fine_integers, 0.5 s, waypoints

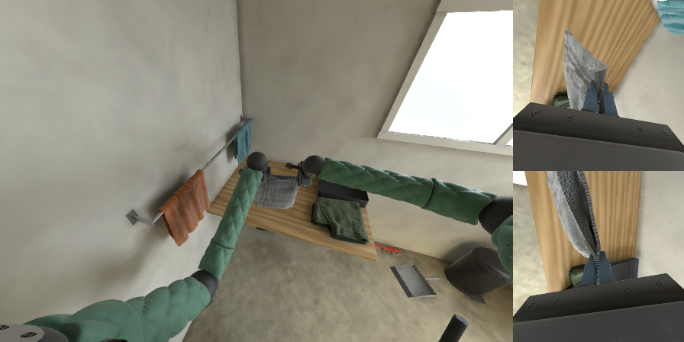R 844 -99 1134, 56 17 -81, 82 4 57, 5. L 837 77 1136, 57 -8 -82, 82 4 57, 7. Base. Head 9 37. Camera 152 10 1705, 78 12 -61, 15 -99 0
84381,-9894,113391,18331,20124,7494,510,83677,7657,113570,18256,18573,4903,702,0,0,0,1495,6499

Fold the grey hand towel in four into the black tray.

85024,-10610,117913,18540,21108,6811,0,83637,6851,118037,18404,19532,4402,577,9,-2,1,1499,6498
